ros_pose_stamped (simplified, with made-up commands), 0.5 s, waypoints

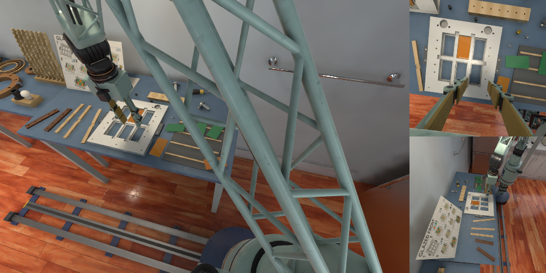R 447 673 996, 0 0 -100, 0 -100 0, 64. Base. Camera 49 227 1582, 55 14 -82, 24 -97 0
pose: {position: {x: 0.4469, y: 0.6729, z: 0.9959}, orientation: {x: -1.000, y: 0.000, z: -0.001, w: 0.002}}
gripper: {position: 0.0643}
base: {forward: 0.0000, left: 0.0000, turn_left: 0.000}

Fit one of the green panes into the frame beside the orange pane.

pose: {position: {x: 0.4475, y: 0.6730, z: 0.9956}, orientation: {x: -1.000, y: 0.000, z: -0.001, w: 0.001}}
base: {forward: 0.0002, left: -0.0977, turn_left: 0.000}
